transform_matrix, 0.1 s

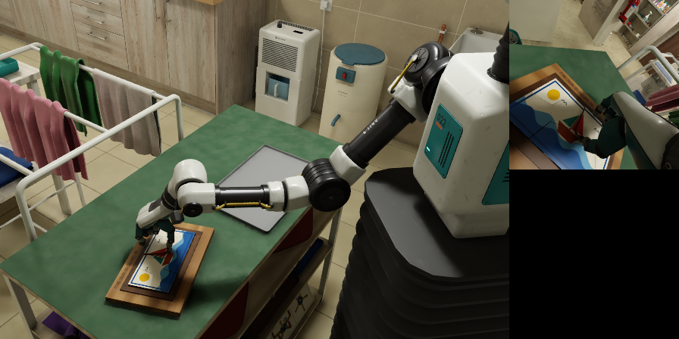R 606 -220 40, -8 1 -100, 98 -16 -8, 27, tips 15 18 124, 15 76 126, 7 44 65, -10 42 58, -21 41 53. Base. Camera 521 627 909, -14 -78 -60, -99 15 4
matrix: 0.162 0.984 -0.076 0.606 0.987 -0.162 0.009 -0.220 -0.004 -0.076 -0.997 0.040; gripper: 0.027; thumb: 0.015 0.018 0.124; index: 0.015 0.076 0.126; middle: 0.007 0.044 0.065; ring: -0.010 0.042 0.058; little: -0.021 0.041 0.053
base: 0.000 0.000 0.000

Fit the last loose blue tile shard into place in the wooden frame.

matrix: 0.162 0.983 -0.085 0.606 0.987 -0.162 0.011 -0.220 -0.003 -0.086 -0.996 0.039; gripper: 0.012; thumb: 0.015 0.023 0.124; index: 0.015 0.071 0.125; ring: -0.010 0.043 0.057
